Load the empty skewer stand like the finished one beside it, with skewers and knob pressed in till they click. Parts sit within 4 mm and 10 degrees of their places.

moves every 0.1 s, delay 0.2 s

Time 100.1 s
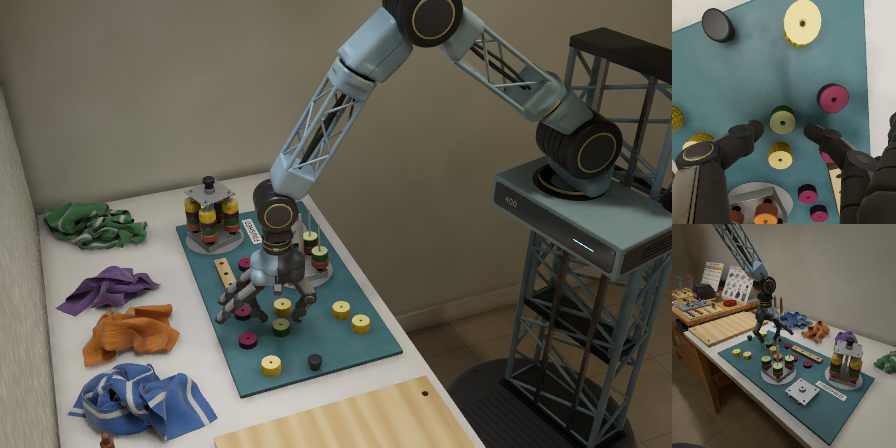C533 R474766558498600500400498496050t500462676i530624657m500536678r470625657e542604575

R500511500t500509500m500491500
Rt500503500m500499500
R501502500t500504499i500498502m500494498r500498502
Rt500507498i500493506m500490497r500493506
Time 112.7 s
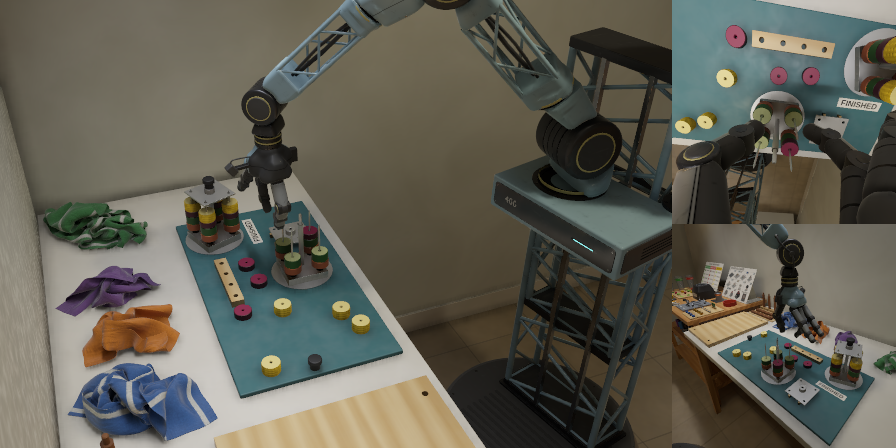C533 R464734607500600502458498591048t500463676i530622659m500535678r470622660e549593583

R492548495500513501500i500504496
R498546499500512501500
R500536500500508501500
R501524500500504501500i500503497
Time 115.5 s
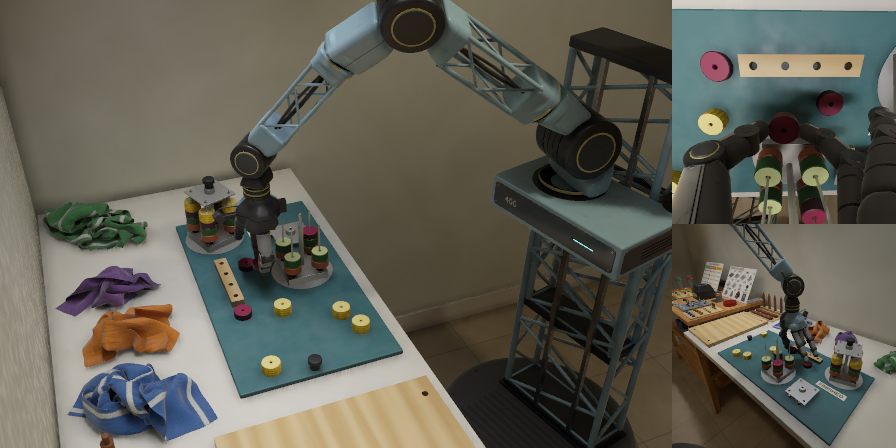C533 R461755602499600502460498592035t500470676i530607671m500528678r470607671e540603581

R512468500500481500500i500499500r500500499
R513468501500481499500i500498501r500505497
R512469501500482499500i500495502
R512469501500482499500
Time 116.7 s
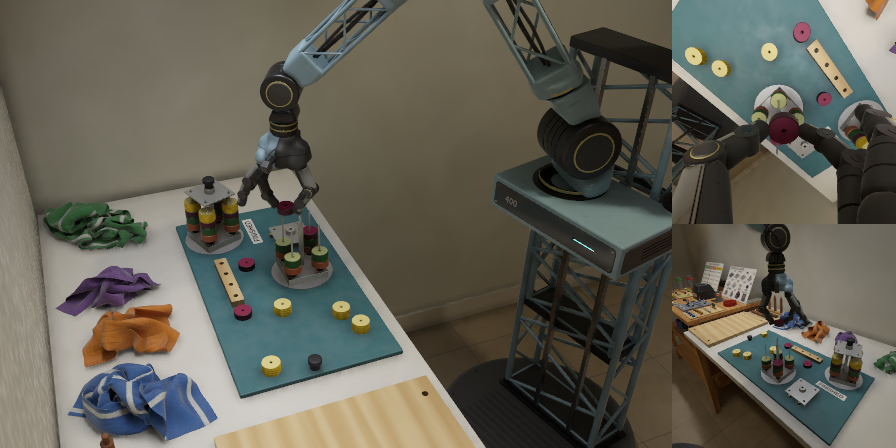C533 R477721603498600501405497532035t500470676i530595676m500528678r470608671e567577595

R501524500500488499500
R500518500500493500500
R500509500
R500503500500499500500
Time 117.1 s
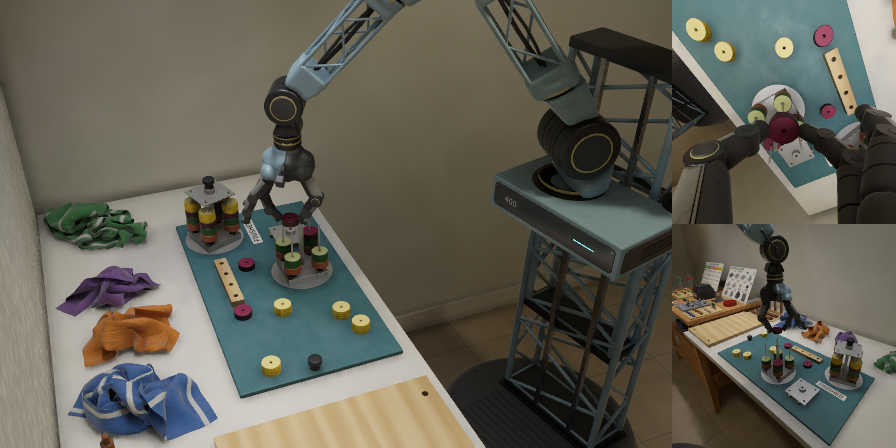C533 R478730603499600501401498515035t500470676i530595676m500528678r470608671e562580596

hold
hold
R501506501
R502513502
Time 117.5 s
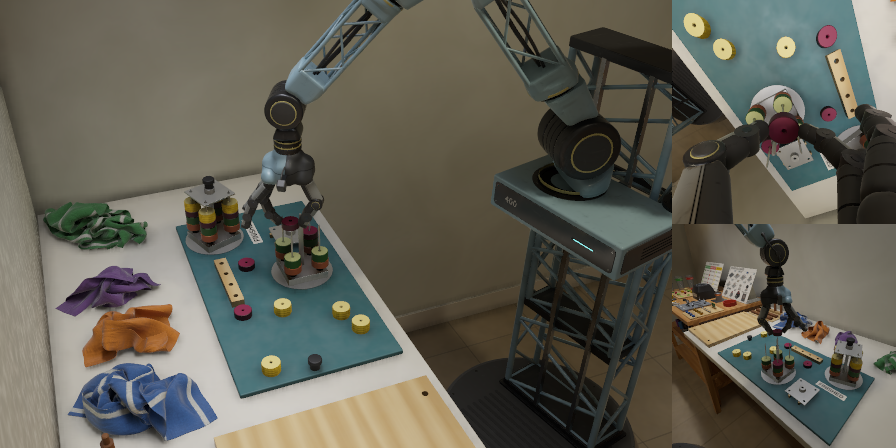C533 R478731603499600501401499513035t500470676i530595676m500528678r470608671e561581596

R502520501
R501524500
R500532500
R500538500t500504499m500493499
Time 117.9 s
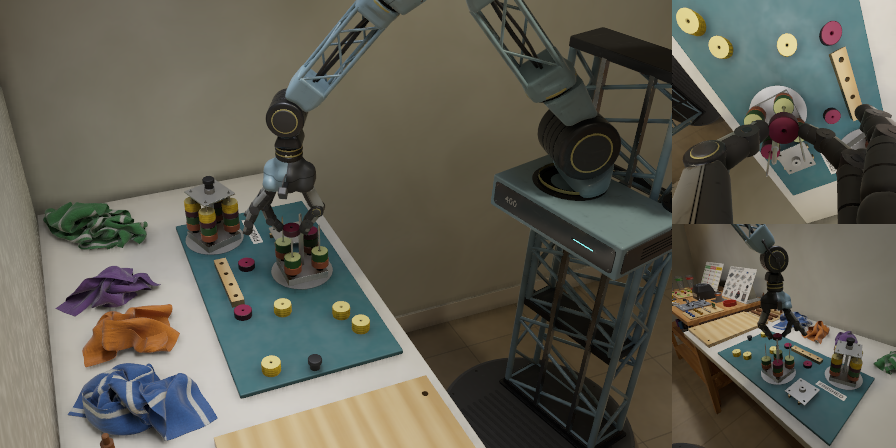C533 R479738603499600501401499514035t500470676i530595676m500528678r470608671e557584596

R500533500t500501500m500498500
R500522500t500499500m500500499
R501509500m500500499
Rt500499500m500501500
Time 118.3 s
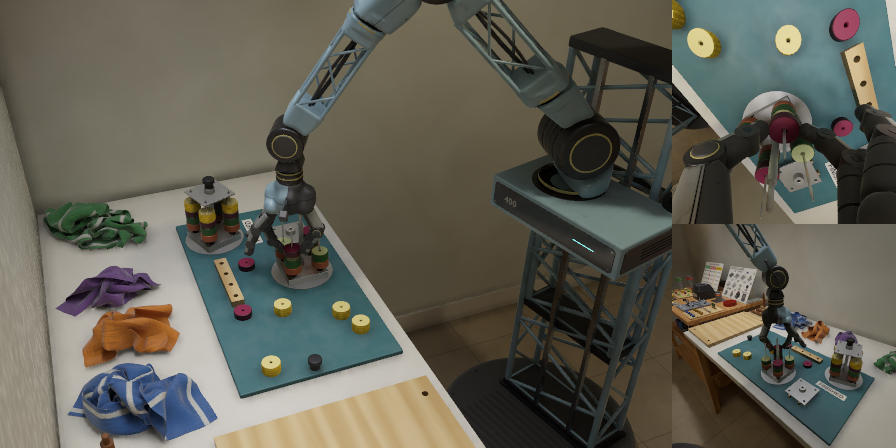C533 R478751603499600501401499514036t500469676i530595676m500529678r470608671e549591596

R500500500t500499500m500501500
Rt500496500m500503500
R499499500t500497500
R498493498500499501500t500497500i500505497r500503498
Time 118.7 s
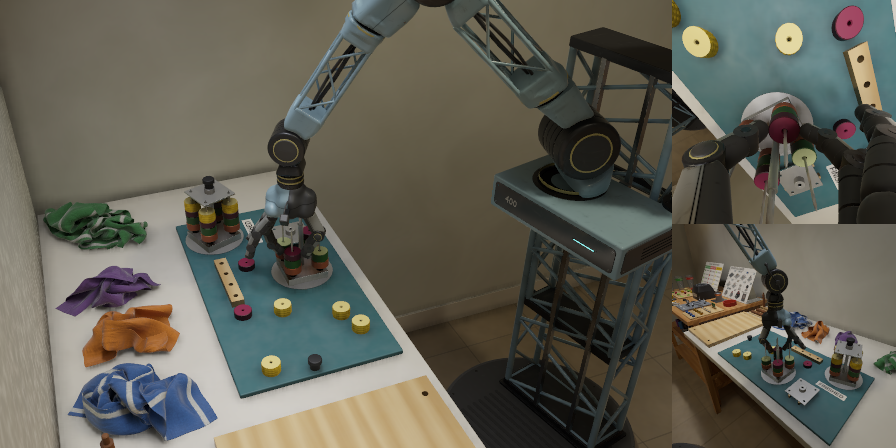C533 R479752603499600501401499514040t500468676i530595676m500531678r470608671e549591596

R495486494i500516492r500508494
R486489484500498500500i500517491r500511492
R476499473500496499500t500499500i500520487m500501501r500508494
R470510466500495499500t500496500i500514489m500504501
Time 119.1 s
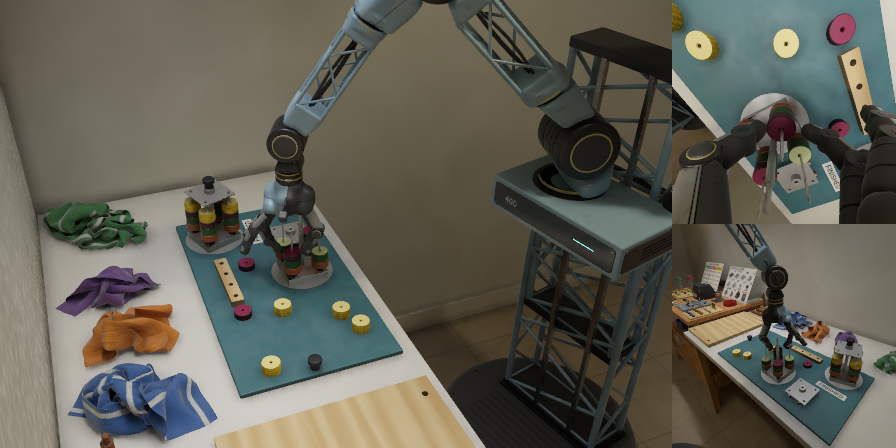C533 R476748600498600501401497512044t500465676i530608670m500532678r470612667e550590595

R469514465500495500500i500511491r500505496
R470516465500496501500i500507495m500503500r500505495
R470517465500496501500i500504497r500505495
R471516467499496501500r500505496
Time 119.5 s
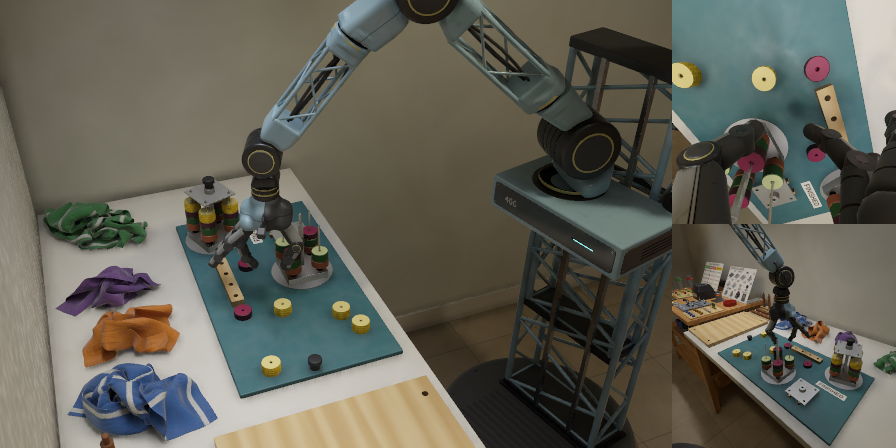C533 R463753586499600501400499505051t500462676i530623658m500536678r470619662e542599587

R474514471499496501500r500503497
R482512480500497501500
R490511489r500505496
R496507496r500503497
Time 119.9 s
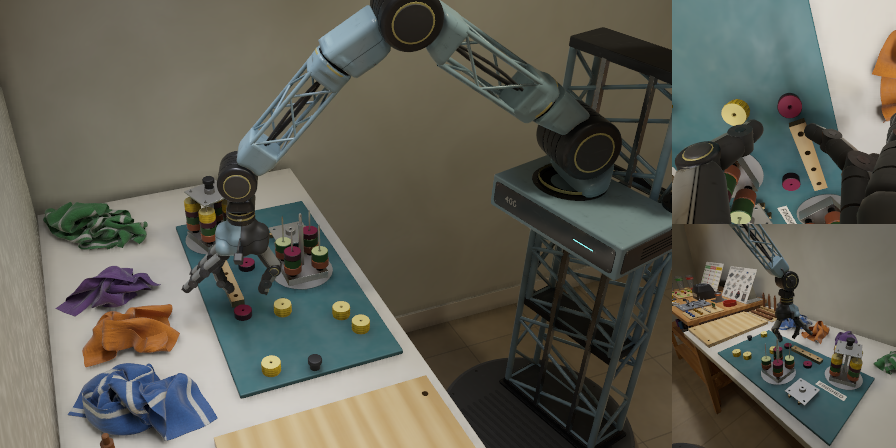C533 R453759573498600500400498500052t500461676i530625657m500537678r470618663e536609581

R499503500
Rr500505496
Rr500507493
R500500500
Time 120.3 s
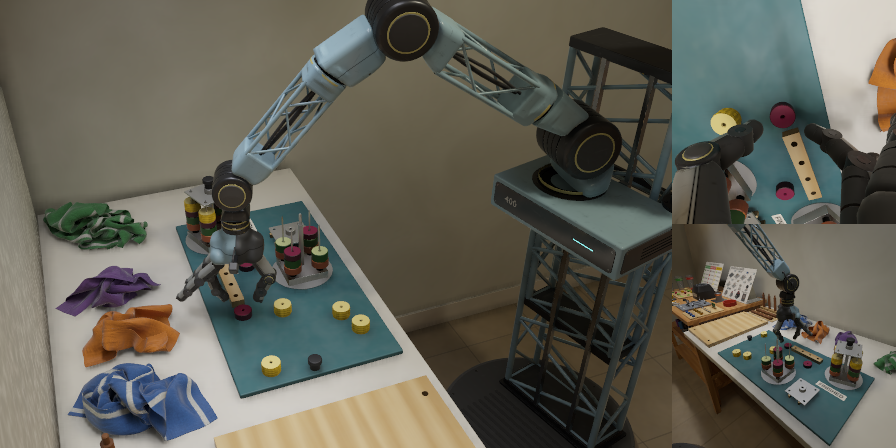C533 R452761572498600501400498500052t500461676i530625657m500537678r470617664e535611581

R500505499r500505496
R500511499r500503497
R500517499
R500520499t500502500m500498500r500504496
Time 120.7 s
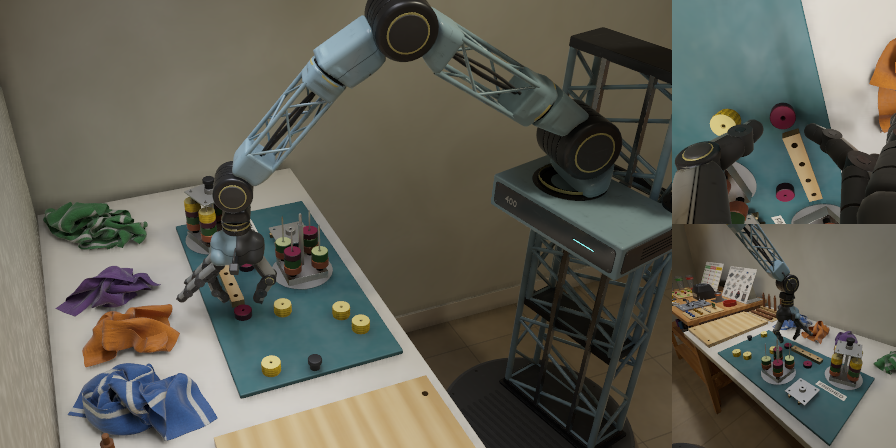C533 R452763572498600500400498500052t500461676i530625657m500537678r470620661e534612580

R501518499t500505500m500495500
R501513500t500508500m500492500
R501506500t500511500m500494500
Rt500506500m500494500
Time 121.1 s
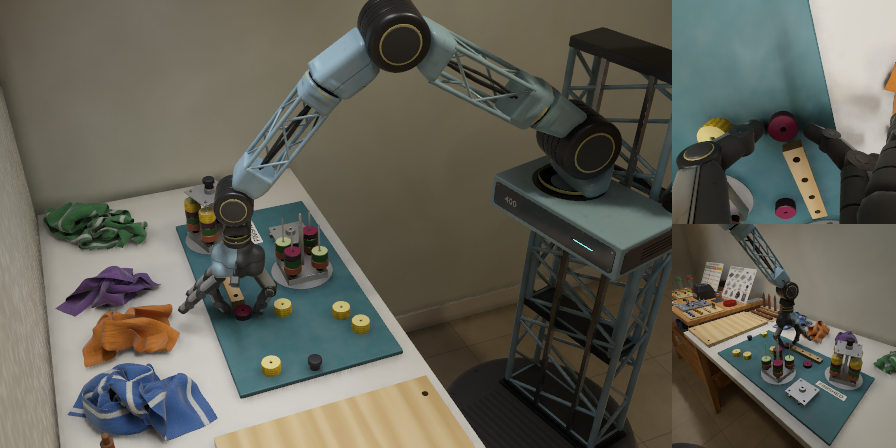C533 R452771572498600500400498500044t500465676i530625657m500532678r470619662e531616580

R500501500t500506500m500494500
Rt500502499i500499501m500495499r500505496
Rt500505498i500494505m500491497r500501499
R500495500500498500500t500506498i500493506r500496503
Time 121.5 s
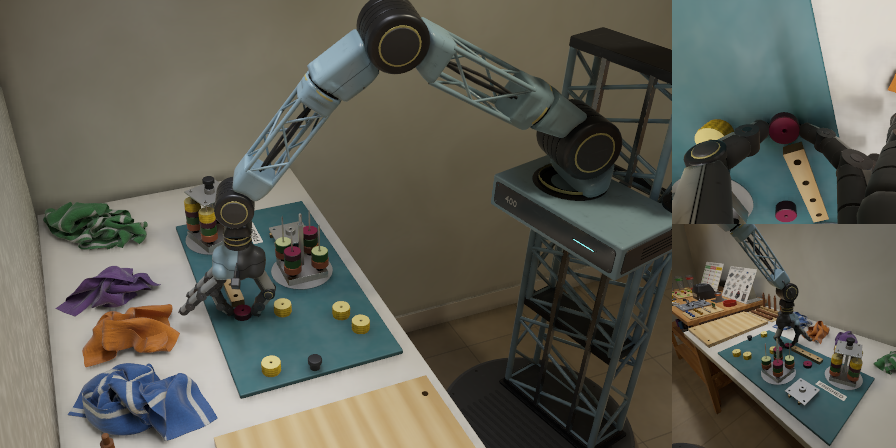C533 R452771572498600500400498500036t500470676i530624657m500529679r470620661e531616580

R500486501500496500500t500507498i500492506m500490497r500492506
R502473505500491500500t500507498i500492506r500493505
R504463510500486500500i500492506r500496503
R508460518500483500500i500492505
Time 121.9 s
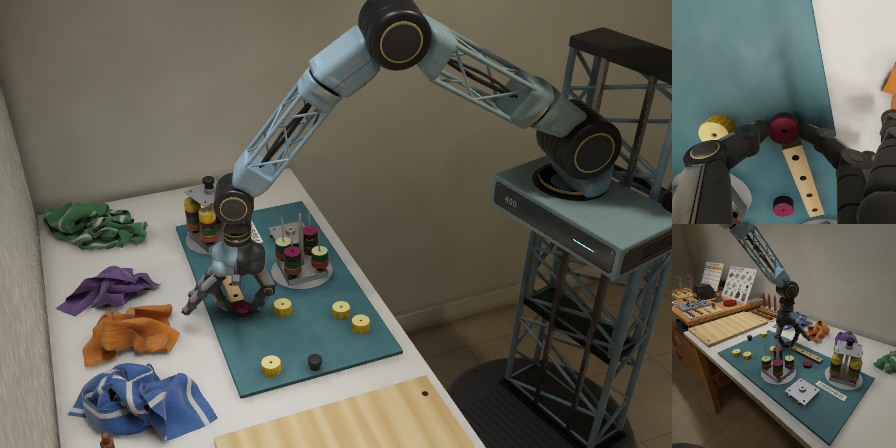C533 R452766573498600500400498493035t500470676i530616664m500528678r470609669e533613582

R511463525500483499500i500492505r500501499
R513468530499483499500i500492505
R515472533499482499500i500492505
R516474535500482500500i500492505r500497502
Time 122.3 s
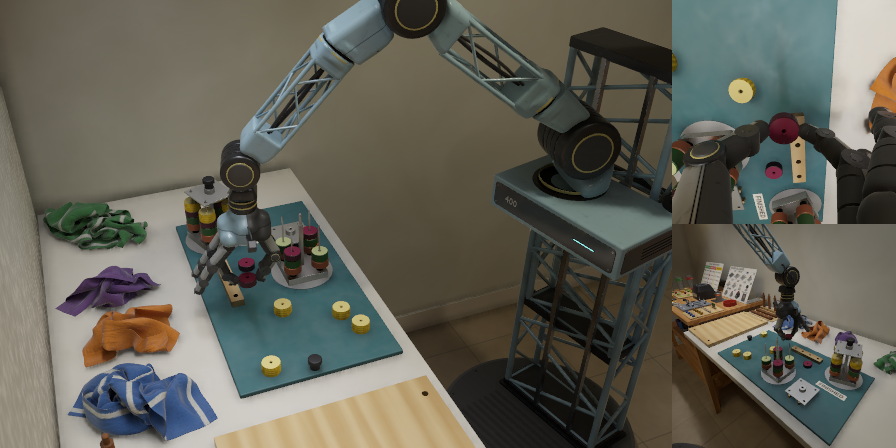C533 R456750582498600500405498468034t500470676i530606671m500528678r470608670e540600592

R516474535500483500500i500494503r500495503
R515474535500483499500
R515474535500483499500
R515474535500482499500i500498501r500498501
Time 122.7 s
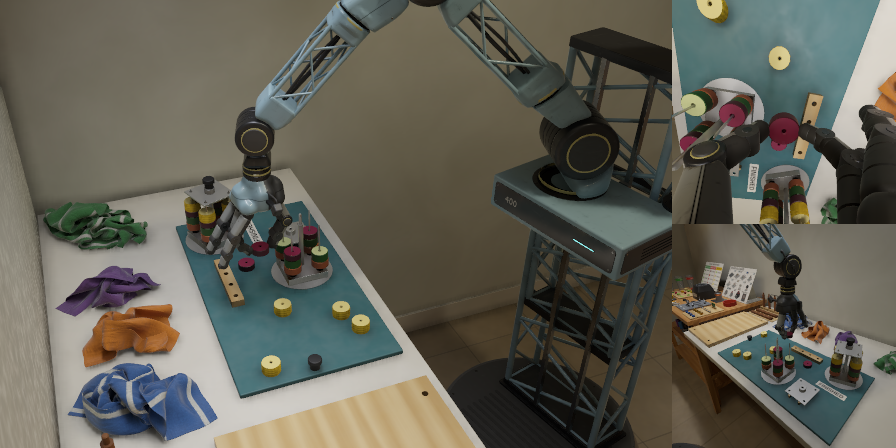C533 R463739597498600499417497445034t500470676i530598675m500528678r470604672e548591604

R516474534500482499500
R516479534500483499500
R515486533500485500500i500498500r500498501
R510498523500489500500
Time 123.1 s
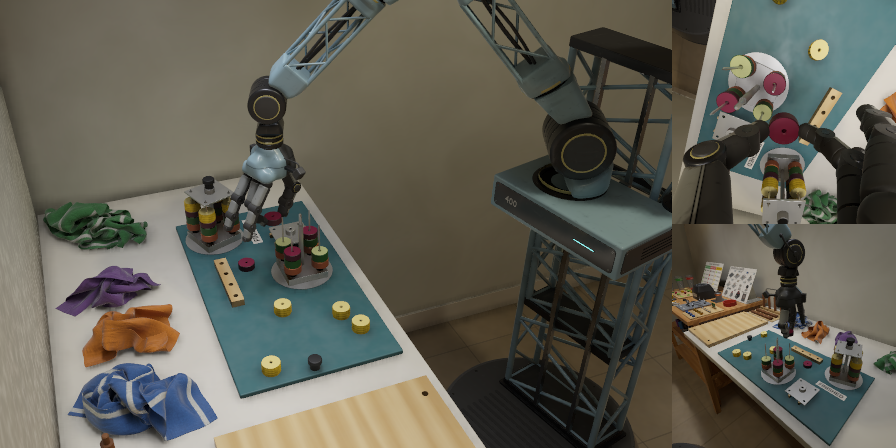C533 R469729612498600499434498425034t500470676i530596676m500528678r470602673e557584615

R505508512500493499500
R501511503
Rr500498501
hold
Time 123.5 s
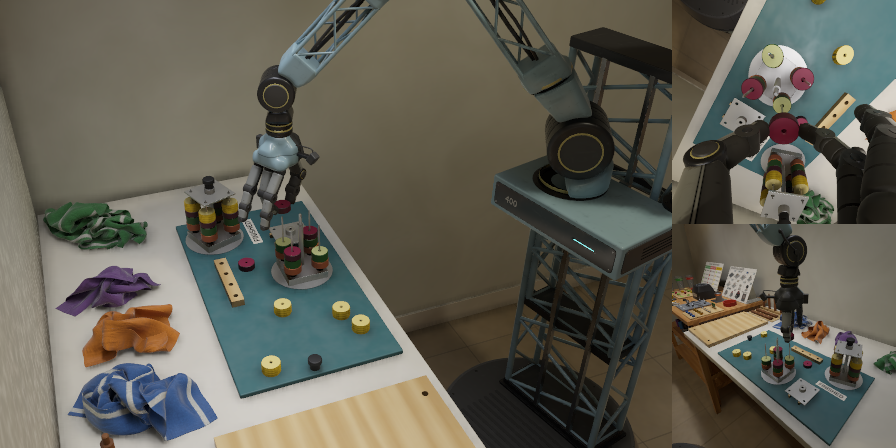C533 R472730618499600498443498418034t500470676i530594676m500528678r470601674e558583620

hold
R499507500
R499514501
R500519501
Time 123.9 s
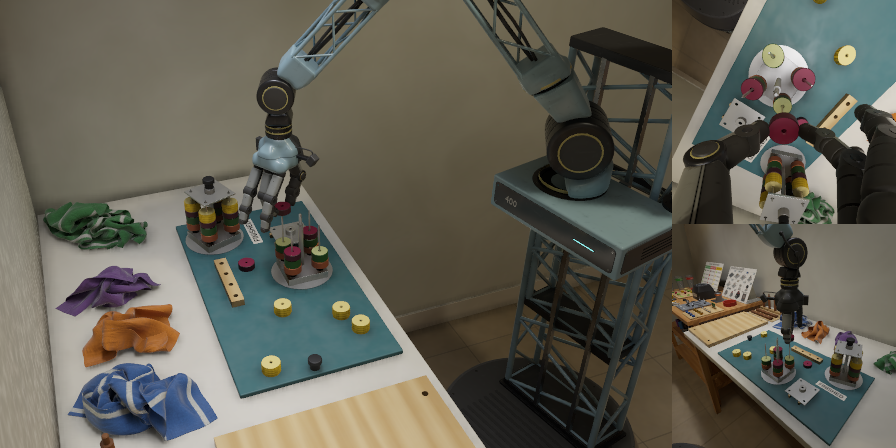C533 R472731618499600498443498418034t500470676i530595676m500528678r470599675e557584620

R500523501
R500532501
R500539500t500505499m500493498r500499500
R500534500t500502500m500498500
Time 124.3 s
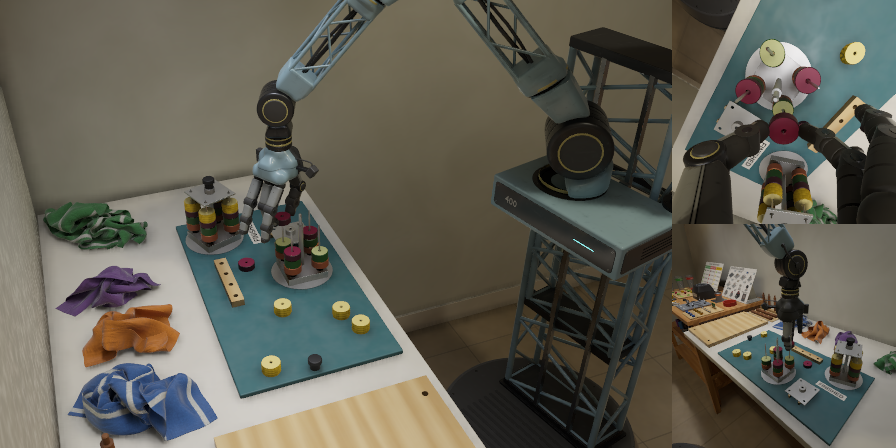C533 R472741619500600498443498418034t500470676i530595676m500528678r470599675e552589620

R501522500t500499500m500501500r500501500
R501509500r500501500
R500502500t500499500m500501500
Rt500499500
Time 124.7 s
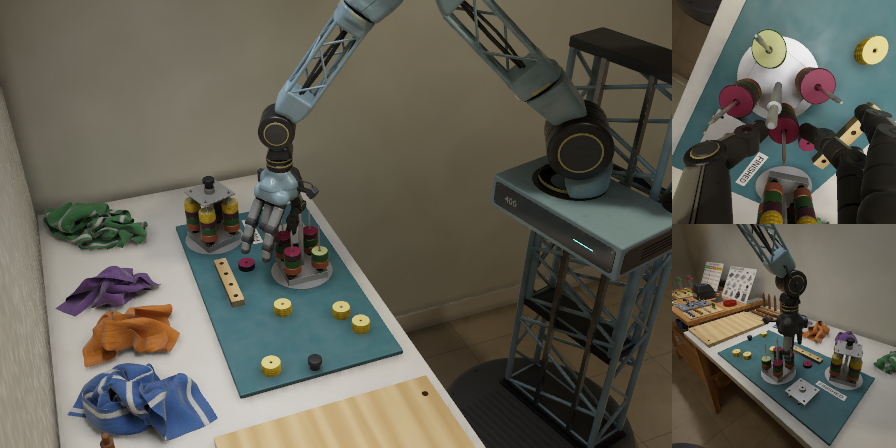C533 R472752619500600498443498418037t500469676i530595676m500529678r470600675e546594621

R501500500t500497500i500502499m500503500r500501499
Rt500494500i500511495m500506500r500509494
R500496500500497500500i500516491m500505500r500514491
R499491500500493500500i500521488r500516490
R494489500500488501500i500518488r500515489
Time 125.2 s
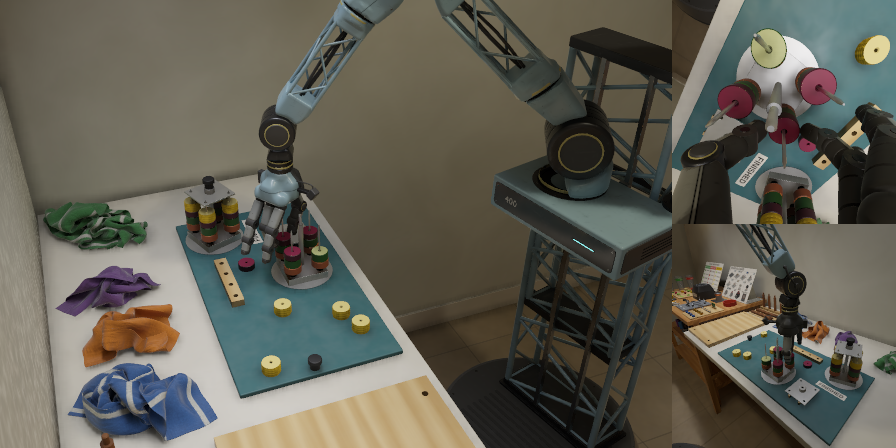C533 R472752619499600498443498418045t500465676i530601673m500533678r470604672e546594621

R488492500500484500500i500513491r500511491
R484498499500482500500i500506494
R483504499500482500500i500505496r500505496
R484507499500481500500
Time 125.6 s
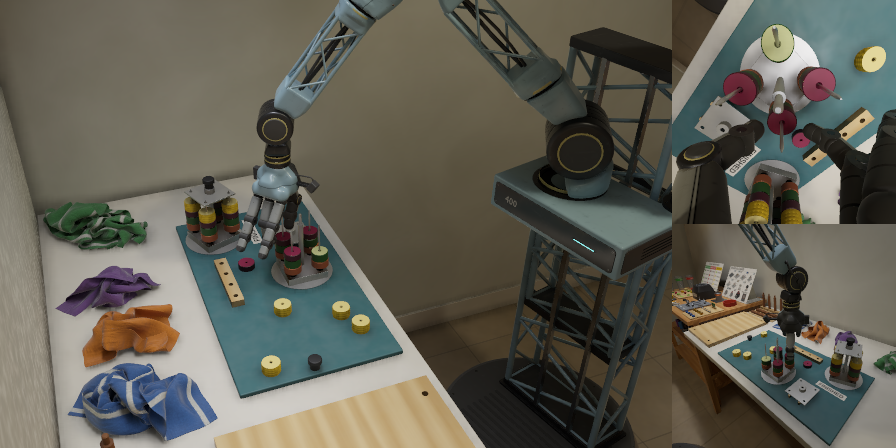C533 R469748619499600498460498408049t500463676i530621661m500535679r470618663e546594624

R485508500500481500500r500505496
R484509499500481500500r500504496
R485509500500482500500
R485509499500481500500t500499500m500501500r500503497
